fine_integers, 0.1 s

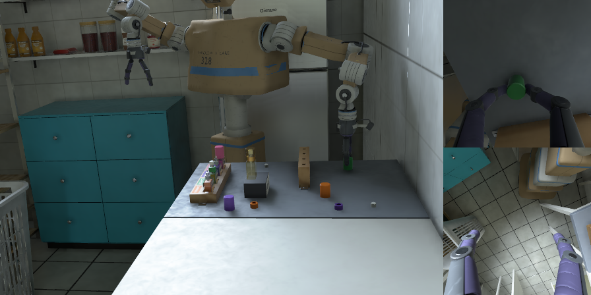R 308 -268 307, 0 0 -100, 0 100 0, 126, tips 0 -74 146, 0 74 147. L 167 604 43, 0 0 -100, 95 32 0, 25, tips 0 19 146, 0 -22 146. Base. Camera 1704 1317 581, -74 -61 -27, -62 78 -7
30785,-26762,30740,-37,-31388,-28,12610,0,-7442,14610,0,7367,14672,16722,60392,4260,18363,25466,9,2468,0,1942,14557,0,-2186,14612,0,0,0

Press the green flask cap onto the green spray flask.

30796,-26750,30748,-36,-31391,-25,12610,0,-7436,14613,0,7360,14675,16900,60227,4877,18482,25396,0,975,0,491,13972,0,79,13725,2,4,1
